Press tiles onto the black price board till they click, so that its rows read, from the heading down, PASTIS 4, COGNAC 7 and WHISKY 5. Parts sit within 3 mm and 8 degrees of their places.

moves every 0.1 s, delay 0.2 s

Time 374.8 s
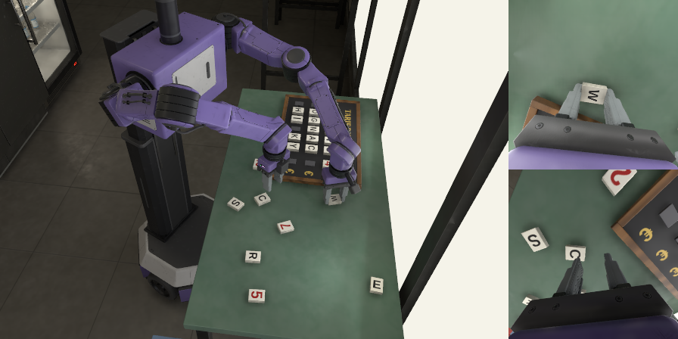C546 R517755484500600500570500571041e458651449 L566767478500600499402500483042e536689554

R496499476500495500500 L498482510500492500500
R495499470500493500500 L497482520501485501500
R495499465500492500500e482507480 L495481531501477501500
R495500462500491500500e481509479 L493483542500470501500
R495500461499491500500e481509480 L491489551500465500500
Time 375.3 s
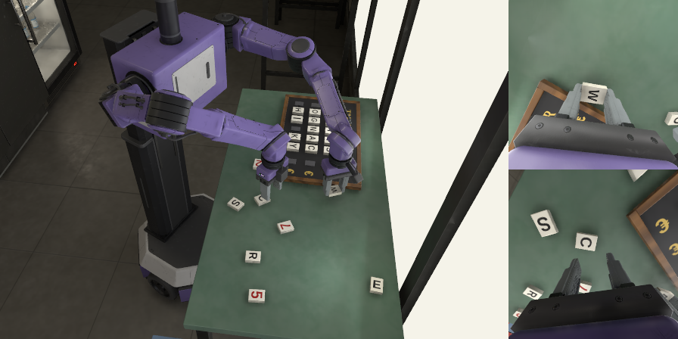C546 R515755474500600500564500577048e454652444 L565759483500600499405500470042e540684559

R494500461499491500500e481509482 L490495557500463501500
R495499461500492500500 L490499560501462501500
R495500461500492500500 L490500560501462501500
R495500461500491500500 L490501560501462501500
R494500460499491500500 L490501559501462501500
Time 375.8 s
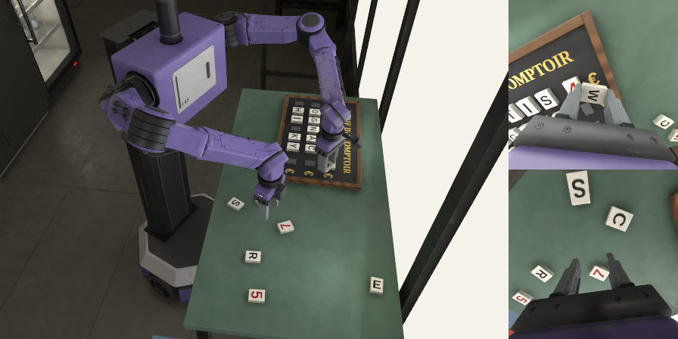C546 R513755455500600500553499585048e445656435 L561755507500600499436499423042e549677585

R494500461499491500500e484511488 L490501560501461501500
R494500461499491500500e485511489 L490500560501461501500
R495500461500491500500e486512490 L490501560501461501500
R495500461500491500500e488510492 L490500559501462501500
R495500461500491500500e489510493 L490501559501462500500
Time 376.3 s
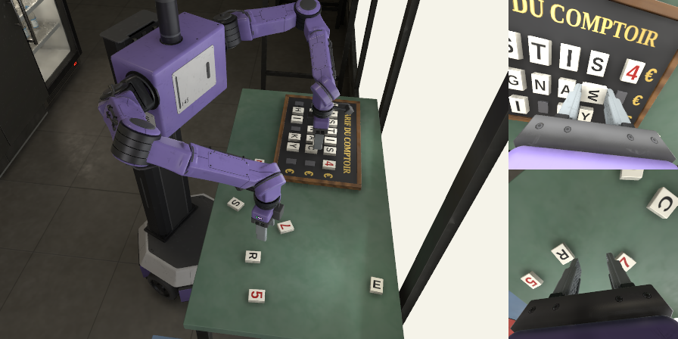C546 R510755437500600500539500592048e437660429 L557755535500600499494499400042e548676613

R495499461499491500500e490510493 L490501560501462500500
R494499461499492500500 L490501560501461501500
R494500461500492500500 L490501560501461501500
R494501461500491500500 L490501560501462501500
R495502461500491500500 L490501560501462500500
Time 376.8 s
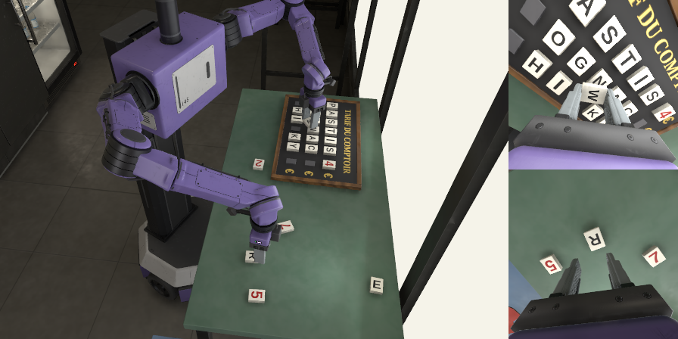C546 R507755418500600500525500597048e431665426 L552755563500600499553499415042e535680641

R495504461499491500500 L490502560501461501500
R495507464499492500500 L490505556501463501500
R496510468499493500500 L492510550501467501500
R497510475500494500500 L494513540501473500500
R498509482500495500500e500513499 L496513529501480500500
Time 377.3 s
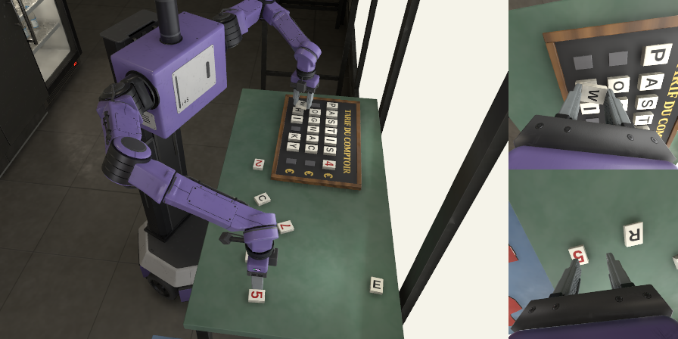C546 R505757400500600500511500599048e431670424 L548756590500600499592500461042e509690662

R499506489e500509499 L497509517501488500500e484500505
L499504508501494500500
hold
L500500501
hold
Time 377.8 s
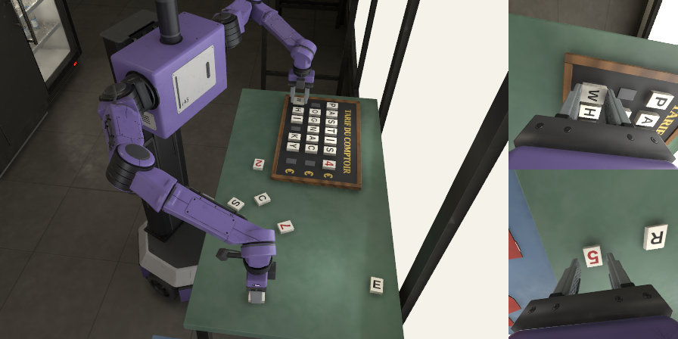C546 R504760394500600500506500600048e432675424 L546760600500600500599500485042e496693666

hold
L500503500
L501506501501501500500
L501508501
L501508500
L500508500
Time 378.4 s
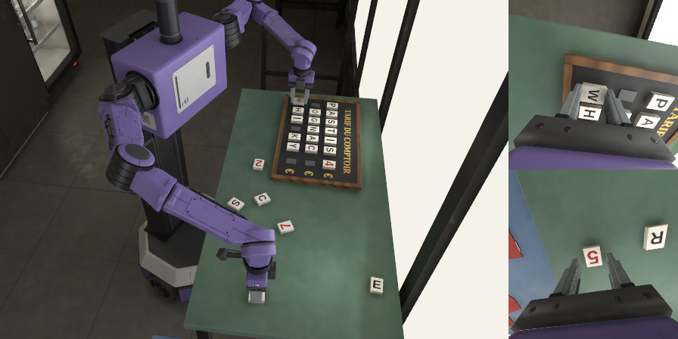C546 R504760394500600500506500600048e432675424 L546761600500600500599500485042e496693666

L499511500
L499513500
L499517500
hold
L499517500
